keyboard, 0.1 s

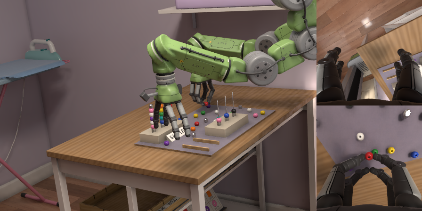R 128 616 2204, -1 100 0, -78 0 -62, 15, tips 19 -15 146, 18 16 146, -18 8 144, -18 -7 144. L -14 519 1580, 1 100 0, -43 0 90, 126, tips 18 74 147, 18 -74 147, -18 -74 147, -18 74 147. Base. Camera 676, -3 27 96, 99 11 0

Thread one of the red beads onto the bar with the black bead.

R> d10 r15 s17 e1 x15
